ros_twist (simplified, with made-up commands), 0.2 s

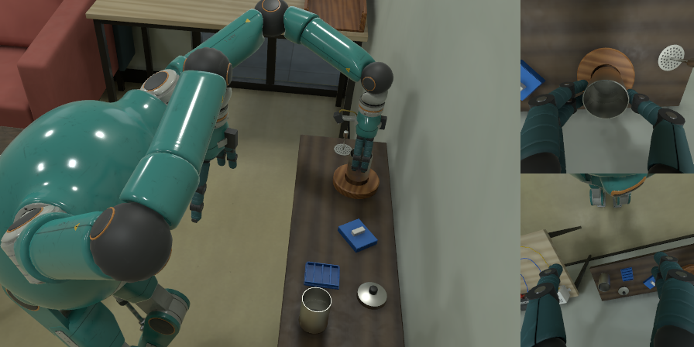R 303 -31 296, 0 0 -100, 0 100 0, 126, tips 0 -75 146, 12 74 147, -12 74 147. L 528 396 88, 0 0 -100, -10 100 0, 51, tips 0 34 145, 12 -34 147, -12 -34 147. Base. Camera 582 -670 950, -21 71 -67, 95 31 3

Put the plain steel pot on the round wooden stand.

right_twist: {linear: {x: 0.000, y: 0.000, z: 0.000}, angular: {x: 0.00, y: 0.00, z: 0.00}}
right_gripper: {position: 0.126}
right_thumb: {thumb_x: 0.000, thumb_y: 0.000, thumb_z: 0.000}
right_index: {index_x: 0.000, index_y: 0.000, index_z: 0.000}
right_middle: {middle_x: 0.000, middle_y: 0.000, middle_z: 0.000}
left_twist: {linear: {x: 0.002, y: -0.007, z: -0.007}, angular: {x: 0.00, y: 0.00, z: 0.00}}
left_gripper: {position: 0.036}
left_thumb: {thumb_x: 0.000, thumb_y: 0.000, thumb_z: 0.000}
left_index: {index_x: 0.000, index_y: 0.000, index_z: 0.000}
left_middle: {middle_x: 0.000, middle_y: 0.000, middle_z: 0.000}
cmd_vel: {linear: {x: 0.000, y: 0.000}, angular: {z: 0.00}}
